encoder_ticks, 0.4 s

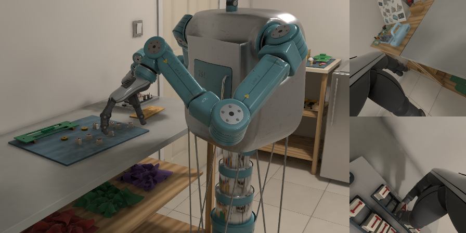R joints -41 33 72 86 40 -68 6, 39 -754 890, -22 4 -98, 42 -90 -13, 6, tips 14 30 124, 16 59 125, 6 44 63. L joints 58 15 -53 116 24 -112 61, 469 56 1047, 0 0 -100, -100 0 0, 96, tips 15 12 123, 21 -106 124, 4 -106 125. Torso joints 356. Base. Camera 915 1009 1406, -51 -80 -31, -84 54 0
1585,2427,2866,3031,2503,1276,2122,6,14,30,124,16,59,125,6,44,63,2711,2222,1448,3370,2319,771,2737,96,15,12,123,21,-106,124,4,-106,125,356,0,0,2048

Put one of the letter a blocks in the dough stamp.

1599,2357,2927,3018,2620,1368,2030,0,16,43,120,18,48,121,6,44,63,2711,2222,1448,3369,2320,771,2736,96,15,12,123,21,-106,124,4,-106,125,356,0,0,2048
